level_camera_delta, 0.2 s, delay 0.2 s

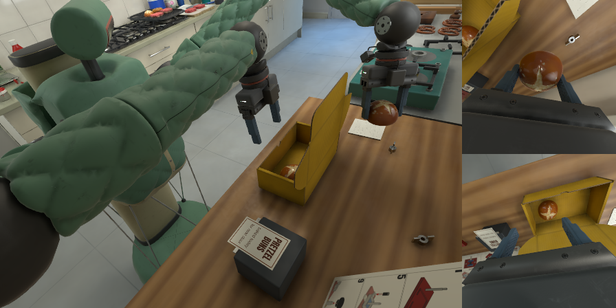R 34 388 522, 15 98 -11, 60 0 80, 88. L 337 414 564, -4 96 -27, 100 5 -1, 73. Base. Camera 1402, -10 66 75, 99 15 0

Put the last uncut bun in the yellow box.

R501501500500500500500 L507460518504465500499 B500500500
